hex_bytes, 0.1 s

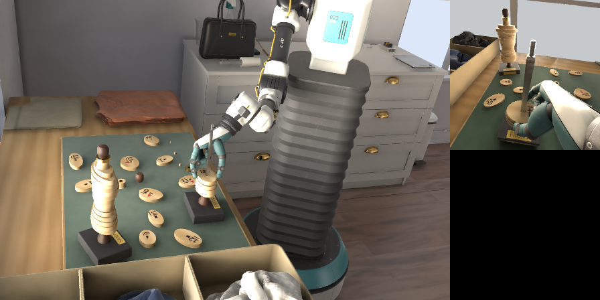R 24 683 1118, 7 86 -50, -99 1 -12, 35, tips 16 13 124, 16 80 126, 7 45 63, -10 43 56, -22 42 51. Base. Camera 822, 5 47 88, 99 -11 0

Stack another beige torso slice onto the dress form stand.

7CF8087B881A7F17CD6B68007B38017FC8548008007F382D8027F881A7FD7FA814800800800
